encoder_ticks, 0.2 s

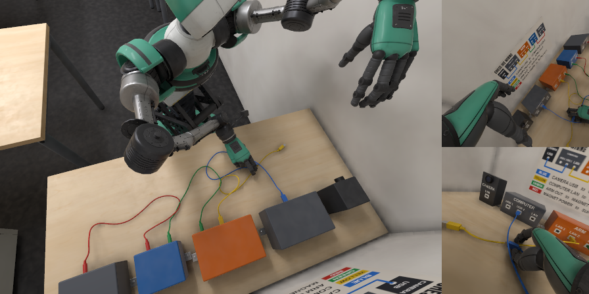R joints 123 36 -134 135 -160 82 -34, 494 -96 746, 37 18 -91, 88 -37 28, 26, tips 18 56 117, 21 93 125, 4 101 125, -9 33 68, -20 34 62. L joints 131 5 -46 45 81 -97 -6, 595 -11 1220, 4 -7 -100, -61 78 -8, 96, tips 15 12 123, 21 -106 124, 4 -106 125, -13 -107 122, -28 -104 102. Torso joints 127. Base. Camera 581 -434 1516, -25 36 -90, 75 66 6
3447,2460,520,3581,222,2976,1661,26,18,56,117,21,93,125,4,101,125,-9,33,68,-20,34,62,3533,2105,1520,2564,2970,941,1985,96,15,12,123,21,-106,124,4,-106,125,-13,-107,122,-28,-104,102,127,0,0,2048

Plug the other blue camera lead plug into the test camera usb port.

3438,2457,517,3572,214,2973,1665,26,19,56,117,21,92,125,4,102,125,-9,33,67,-19,34,62,3533,2104,1520,2563,2970,941,1985,96,15,12,123,21,-106,124,4,-106,125,-13,-107,122,-28,-104,102,127,0,0,2048
